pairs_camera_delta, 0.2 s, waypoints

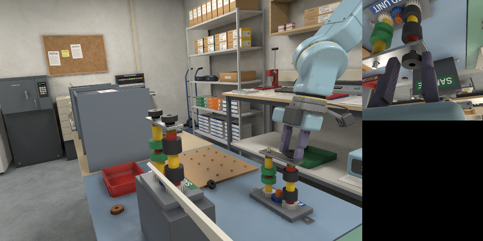R 247 68 514, -16 98 15, 30 19 -94, 32. Camera 344, -8 -97 -22

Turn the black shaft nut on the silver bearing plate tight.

position x=+4 y=+0 z=+2 rotation rx=+0.6 ry=-21.4 rz=-8.7
